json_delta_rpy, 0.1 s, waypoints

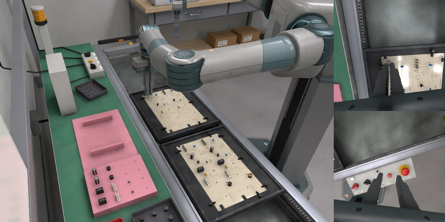R 516 -258 151, 0 0 -100, 2 -100 0, 36. L 621 85 18, 4 3 -100, -84 -54 -5, 5. Base. Camera 491 1034 662, 4 -79 -62, -100 -6 1

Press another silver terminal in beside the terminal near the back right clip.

{"right": {"position": {"x": 0.0, "y": 0.5, "z": 0.1}, "rotation": {"roll": 0.0, "pitch": 0.2, "yaw": 0.1}}, "left": {"position": {"x": -0.1, "y": 1.1, "z": 0.1}, "grip": 0.00}, "base": {"forward": -0.1, "left": 0.0, "turn_left": 0.0}}
